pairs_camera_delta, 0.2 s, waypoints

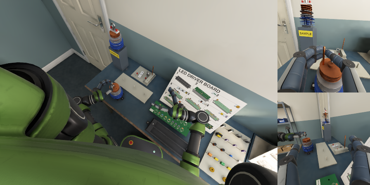R 140 26 693, -62 -69 36, 78 -55 29, 126, tips 0 -75 146, 12 74 147, -12 74 147. L -201 -68 797, 51 -76 41, 86 47 -20, 2, tips 0 10 145, 12 -9 146, -12 -8 147. Camera 848, 0 -46 -89

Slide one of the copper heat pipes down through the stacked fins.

R: position x=+0 y=+0 z=+0 thumb thumb_x=+0 thumb_y=+0 thumb_z=+0 index index_x=+0 index_y=+0 index_z=+0 middle middle_x=+0 middle_y=+0 middle_z=+0 | L: position x=+0 y=+1 z=+3 rotation rx=-0.1 ry=-0.1 rz=+0.0 grip=-2 thumb thumb_x=+0 thumb_y=-6 thumb_z=-3 index index_x=+0 index_y=+5 index_z=-2 middle middle_x=+0 middle_y=+7 middle_z=-3
